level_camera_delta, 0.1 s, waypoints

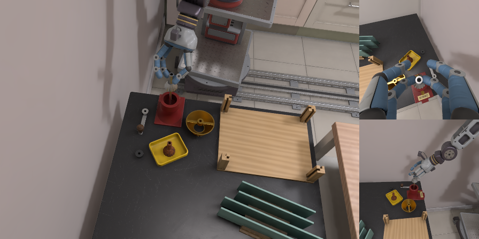R 9 693 579, -27 74 -61, -92 0 40, 32, tips 18 -24 147, 18 24 147, -18 12 143, -18 -13 143. Base. Camera 929, 5 85 52, 100 -6 0

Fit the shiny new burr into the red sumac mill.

R500512500500500500501t500499500i500500500m500483492r500518492 B500500500
